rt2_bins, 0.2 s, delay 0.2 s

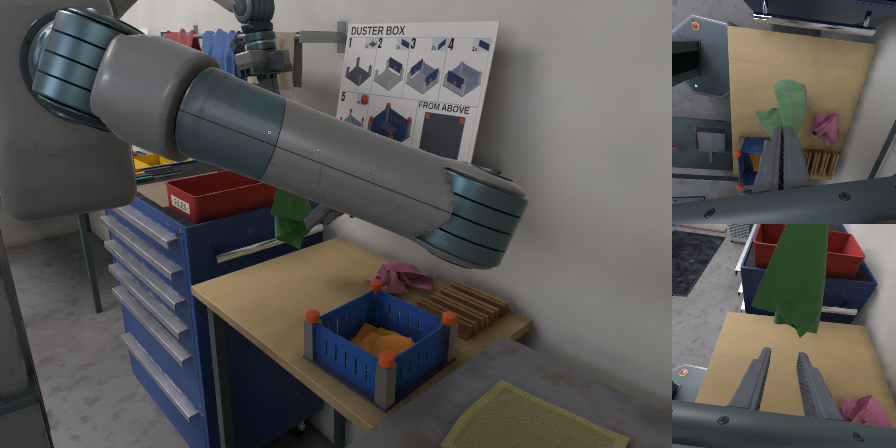R 503 -17 1061, -4 77 -63, 100 6 0, 36. L 488 132 1237, 7 -19 -98, 93 36 0, 2. Base. Camera -32 -847 1428, 54 77 -36, 82 -57 1

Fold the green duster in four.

0 125 127 131 132 126 122 183 127 128 128 128 128 151 255 128 128 128
